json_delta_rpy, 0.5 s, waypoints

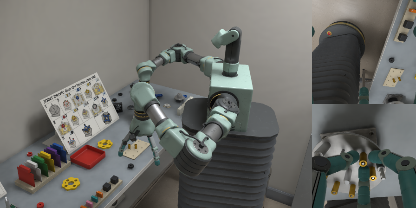R 458 -252 86, 0 0 -100, -84 -54 -1, 16, tips 0 -16 146, 14 8 146, -14 8 146. L 330 390 268, 1 0 -100, 94 34 0, 142, tips 0 82 147, 71 -41 147, -71 -41 147. Base. Camera 118 1382 1004, 15 -87 -47, -99 -17 1

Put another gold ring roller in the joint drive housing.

{"right": {"position": {"x": 0.3, "y": 6.1, "z": 43.1}, "rotation": {"roll": -0.5, "pitch": 0.0, "yaw": 0.5}, "thumb": {"thumb_x": 0.0, "thumb_y": 0.6, "thumb_z": 0.2}, "index": {"index_x": 0.5, "index_y": -0.2, "index_z": -0.1}, "middle": {"middle_x": -0.6, "middle_y": 0.6, "middle_z": 0.0}}, "left": {"position": {"x": 0.2, "y": -0.2, "z": 0.0}}}
